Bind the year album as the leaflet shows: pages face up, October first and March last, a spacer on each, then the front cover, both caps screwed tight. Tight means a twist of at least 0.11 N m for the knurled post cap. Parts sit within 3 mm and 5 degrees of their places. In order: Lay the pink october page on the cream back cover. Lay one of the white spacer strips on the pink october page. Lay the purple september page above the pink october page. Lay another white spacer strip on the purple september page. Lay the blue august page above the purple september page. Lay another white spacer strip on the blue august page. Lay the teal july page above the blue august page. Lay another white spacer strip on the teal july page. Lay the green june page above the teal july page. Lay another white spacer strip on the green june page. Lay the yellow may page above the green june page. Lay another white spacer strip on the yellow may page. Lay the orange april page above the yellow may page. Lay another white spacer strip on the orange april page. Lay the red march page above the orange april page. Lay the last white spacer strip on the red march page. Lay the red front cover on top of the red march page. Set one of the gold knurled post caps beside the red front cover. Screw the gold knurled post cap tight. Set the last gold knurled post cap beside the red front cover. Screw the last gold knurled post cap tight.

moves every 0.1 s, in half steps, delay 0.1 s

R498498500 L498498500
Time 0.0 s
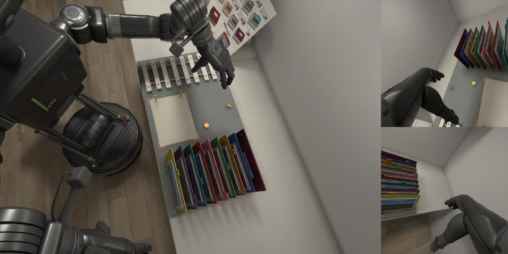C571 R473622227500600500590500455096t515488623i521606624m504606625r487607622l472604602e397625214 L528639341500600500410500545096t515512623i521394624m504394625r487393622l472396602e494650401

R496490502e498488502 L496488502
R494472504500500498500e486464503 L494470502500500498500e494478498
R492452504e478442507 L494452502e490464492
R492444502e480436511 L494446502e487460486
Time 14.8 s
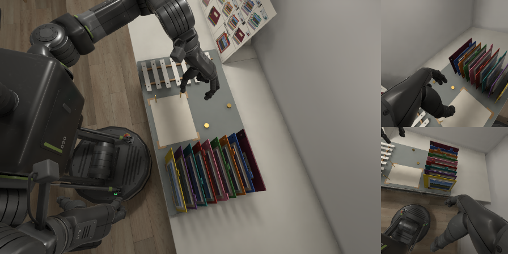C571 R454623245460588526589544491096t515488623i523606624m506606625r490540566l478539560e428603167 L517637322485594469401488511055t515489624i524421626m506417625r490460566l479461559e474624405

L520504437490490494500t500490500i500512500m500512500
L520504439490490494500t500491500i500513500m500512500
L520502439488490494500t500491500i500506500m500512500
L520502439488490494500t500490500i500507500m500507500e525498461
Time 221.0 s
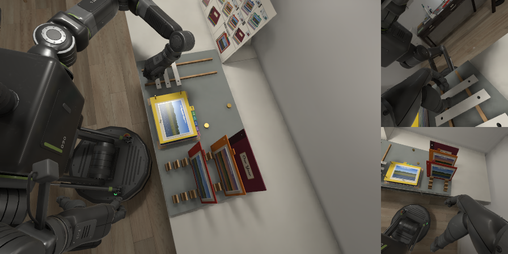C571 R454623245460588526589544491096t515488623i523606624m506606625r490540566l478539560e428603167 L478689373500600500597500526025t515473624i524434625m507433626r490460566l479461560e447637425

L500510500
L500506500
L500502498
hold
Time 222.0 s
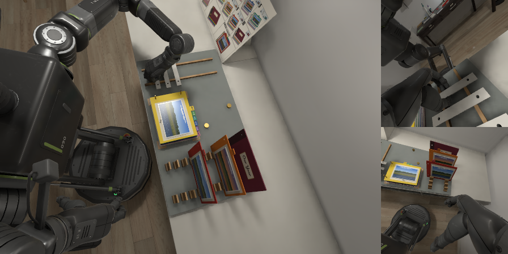C571 R454623245460588526589544491096t515488623i523606624m506606625r490540566l478539560e428603167 L478691372500600500597500526018t515470625i524437625m507437625r490460566l479461560e447637425

Lt500498499i499500500m500501499
Lt501492498i499501499m499503498r500500498l500500498
Lt501490498i499502499m499504499r500500497l501500497
Lt501492498r500500497
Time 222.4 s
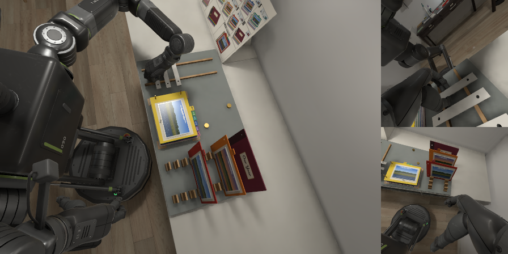C571 R454623245460588526589544491096t515488623i523606624m506606625r490540566l478539560e428603167 L478691372500600500597500526017t515469624i523437625m506437625r490460565l478461559e447637425

Li500504499m500504499r500500497l501499497
Lr500500497
L500496500t500494498r500500497l500500498
L500492500r500499497l500500498
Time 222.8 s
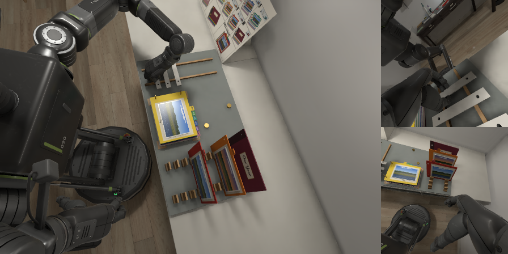C571 R454623245460588526589544491096t515488623i523606624m506606625r490540566l478539560e428603167 L478691372500600500597500526017t515468624i524437625m506437625r490460561l479460555e447637425

L500484498500496500500
L502476494500490500500r500499498l500499498
L506468490500484500500
L509464486500476500500
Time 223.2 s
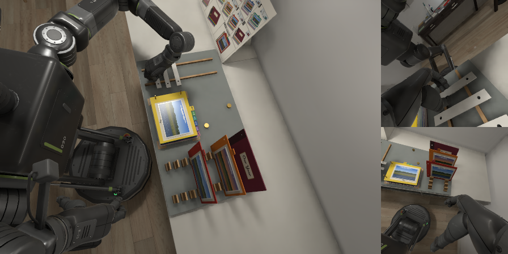C571 R454623245460588526589544491096t515488623i523606624m506606625r490540566l478539560e428603167 L479687372500600500595500530017t515469624i524437625m506438625r490459558l478460553e447636426

L513462483500468500500r500499499l500499499
L515462479500462500500
L515464479500462500500e498484502
L515464477500462500500
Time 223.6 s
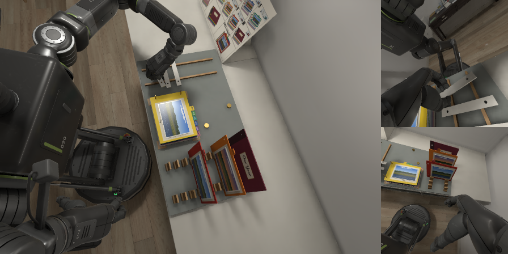C571 R454623245460588526589544491096t515488623i523606624m506606625r490540566l478539560e428603167 L481680368500600500586500551017t515469624i524437625m506438625r490458557l478459552e447634426

L515466477500460500500
L513472477500460500500
L513480479500462500500
L515486479500462500500
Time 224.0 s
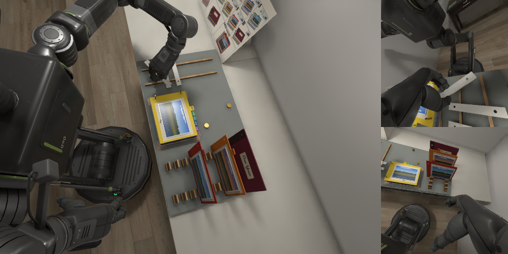C571 R454623245460588526589544491096t515488623i523606624m506606625r490540566l478539560e428603167 L484674364500600500569500573017t515469624i524437625m506438625r490458557l478459552e446632427

L515492479498460500500
L515494477498460500500
L513496477500460500500
L515498477500462498500
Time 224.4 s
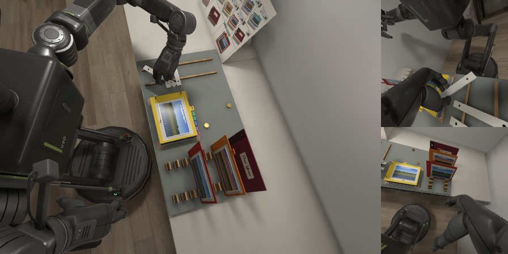C571 R454623245460588526589544491096t515488623i523606624m506606625r490540566l478539560e428603167 L488673359499600500546500589017t515469624i524437625m506438625r490458557l478459552e444632427

L515498479500462498500
L515498479500462500500
L513500477500460500500
L513504477500460498500
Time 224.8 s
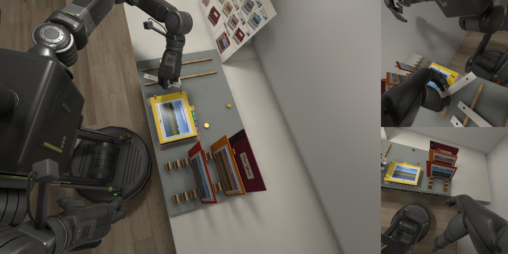C571 R454623245460588526589544491096t515488623i523606624m506606625r490540566l478539560e428603167 L491673355499600500520500598017t515469624i524437625m506438625r490458557l478459552e442632428

L515506477500460498500
L515508479500462500500
L515510479498464500500
L511510482498468498500
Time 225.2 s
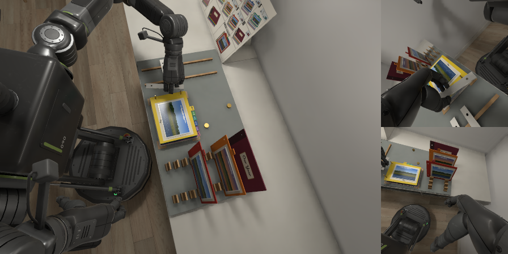C571 R454623245460588526589544491096t515488623i523606624m506606625r490540566l478539560e428603167 L494674351499600500492500600017t515469624i524437625m506438625r490458557l478459552e441632429

L507508486500474498500
L506504490500482500500
L504502494500490500500
hold
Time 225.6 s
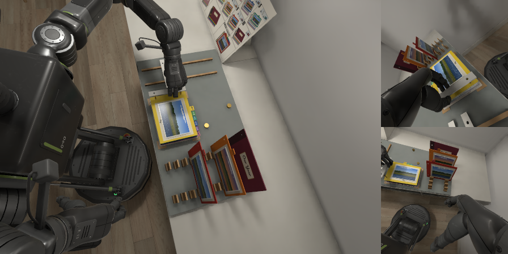C571 R454623245460588526589544491096t515488623i523606624m506606625r490540566l478539560e428603167 L496676348500600500475500597017t515469624i524437625m506438625r490458557l478459552e441632429

L500498500
hold
Lt499494499m500504498r499499499
hold
hold
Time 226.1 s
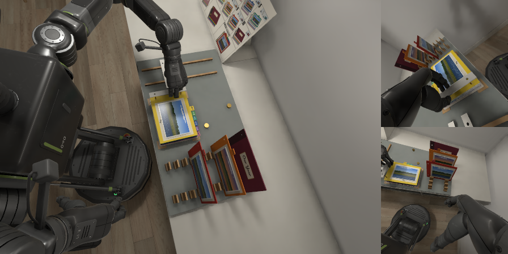C571 R454623245460588526589544491096t515488623i523606624m506606625r490540566l478539560e428603167 L496676348500600500475500597017t514469624i524438625m506438625r490458556l478459552e441632429

L500500500500500498500
L500502500498500498500
L500502500498502498500
L500502500498502498500
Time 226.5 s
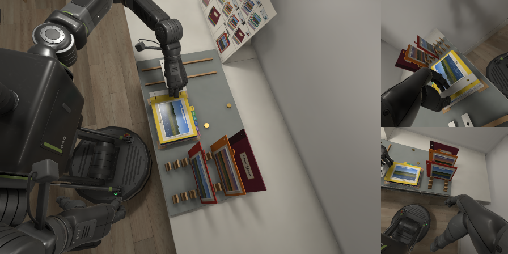C571 R454623245460588526589544491096t515488623i523606624m506606625r490540566l478539560e428603167 L496676348501600499475501597017t514469624i524438625m506438625r489457556l478459552e440632429

L500502498498502496500
L500502498498500498500
Lt501492498
L498500500
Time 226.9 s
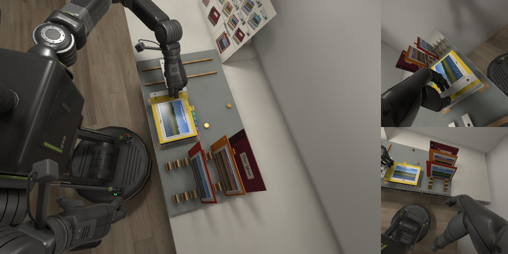C571 R454623245460588526589544491096t515488623i523606624m506606625r490540566l478539560e428603167 L496677348502600498476503597017t514469624i524438625m506438625r489457556l478459552e440632429

hold
hold
L500498500
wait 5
L500498498502498502500
Le506494498
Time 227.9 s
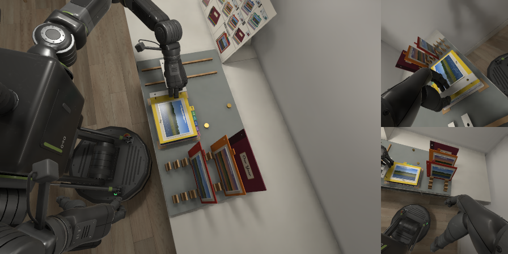C571 R454623245460588526589544491096t515488623i523606624m506606625r490540566l478539560e428603167 L496677348502600498476503597016t514469624i524438625m506438625r489457556l478459552e440632429

L500500498502498502500
L500498500
L500498500502498502500
L500498500
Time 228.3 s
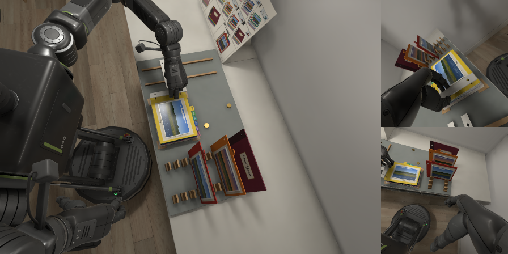C571 R454623245460588526589544491096t515488623i523606624m506606625r490540566l478539560e428603167 L496677348501600499474501597016t514469624i524438625m506438625r489457556l478459552e440631429

hold
L498498498500500502500
hold
L500498500
